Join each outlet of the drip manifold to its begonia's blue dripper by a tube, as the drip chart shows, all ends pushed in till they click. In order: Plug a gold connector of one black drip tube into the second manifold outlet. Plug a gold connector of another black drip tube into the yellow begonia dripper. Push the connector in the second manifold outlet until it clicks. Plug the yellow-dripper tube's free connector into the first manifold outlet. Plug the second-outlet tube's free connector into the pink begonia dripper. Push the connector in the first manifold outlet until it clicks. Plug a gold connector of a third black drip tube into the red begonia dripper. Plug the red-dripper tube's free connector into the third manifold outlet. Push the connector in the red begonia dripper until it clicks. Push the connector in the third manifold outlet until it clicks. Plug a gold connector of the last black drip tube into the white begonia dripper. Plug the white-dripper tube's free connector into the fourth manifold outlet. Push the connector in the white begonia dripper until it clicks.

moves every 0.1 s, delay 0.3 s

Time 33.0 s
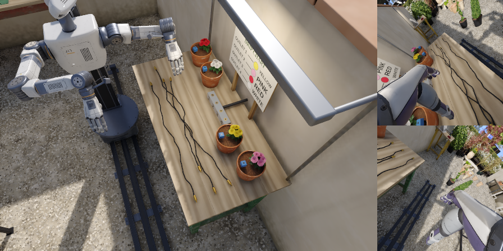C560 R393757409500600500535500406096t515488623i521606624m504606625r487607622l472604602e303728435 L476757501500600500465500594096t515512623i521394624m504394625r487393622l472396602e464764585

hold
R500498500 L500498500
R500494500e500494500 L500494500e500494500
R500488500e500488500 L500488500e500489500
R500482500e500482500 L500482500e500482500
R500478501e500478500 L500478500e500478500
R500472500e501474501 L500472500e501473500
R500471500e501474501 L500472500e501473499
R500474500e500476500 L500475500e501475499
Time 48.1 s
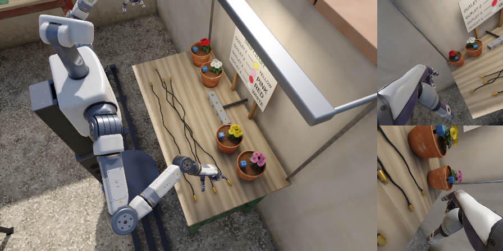C560 R530788341533580450584500554072t515488623i515606624m506543575r490540566l479539560e439739291 L424707558500600500409500458072t515512623i516394624m506456574r490460566l479461560e344716541

R506505502t500513501i500487501 L514521498504502501500t500487501i500513501
R511508504t500511498i500486494 L523536497507504502500t500488498i500514494
R514509505t500510493i500487487 L529545497509504502500t500490493i500513487
R515511506t500513484i500488483 L533553496510505503500t500487484i500512483
R516512506t501511485i501490489 L535556494511505502500t501490485i501510489
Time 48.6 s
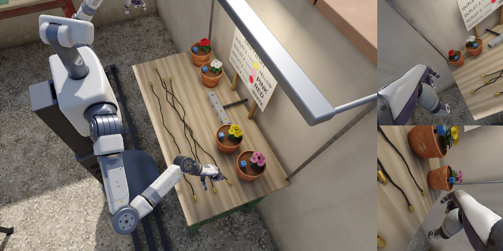C560 R532789342533580450584500554050t515502624i516590624m506543575r490540566l479539560e440740292 L428714558499600505408501460050t515498624i516410624m506456574r490460566l479461560e346722541

R516511506t501511489i501490495 L534558490511506502500t501489489i501510495
R516511506t501511496i501491499 L531559485511505502500t501489496i501509499
R516511506t501509498 L528559481511505502500t501490498
R516512506t500503500 L527559478511505502500t500497500e515525495
R516512507 L528559477511506502500e522538490
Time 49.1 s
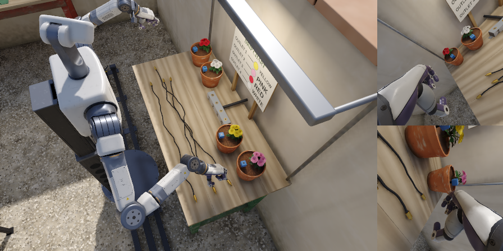C560 R539795344532580449584500554022t517520607i517571608m506543575r490540566l479539560e445746297 L443740555495597522405502468023t517480607i517429608m506456574r490460566l479461560e346724540

R516511506t500499500i500499500 L528559477511506502500t500501500i500501500e524544486
R517512506t500499499i500498499 L527559478511506502500t500502499e524543482
R516513506t500503498i501494498m500500498r500501498l500500498 L526560477511505503500t500497498i501505498m500500499r500499498l500500498e524544479
R514514506t500501499i500498499m500500499r500501500l500500499 L525560477511505503500t500499499i500502499m501500500r500499499l500500499
R512516505t501505499i501496499m500500498r500500498l500500498 L523560477511505503500t501495499i501505498m500500498r500499498l500500498
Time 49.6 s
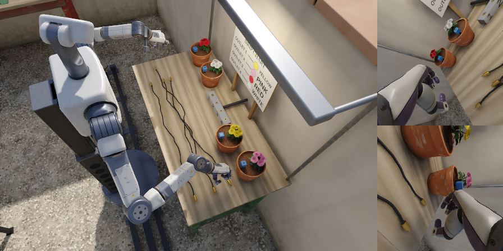C560 R547800347532580449584500554017t517523607i517568608m506543575r490540566l479539560e450751304 L456768546493592539403502477018t517477607i517432608m506456574r490460566l479461560e356740535

R510517503t500501501i499503501m500500501r500500501l500500501 L519562476511506502500t500499501i499498501m500500501r500500501l500500501
R507518502 L514561477511506502500
R504517502i499503501 L509557482509504502500
R502515501 L505548489506503501500
R500511501 L502536495i500499500
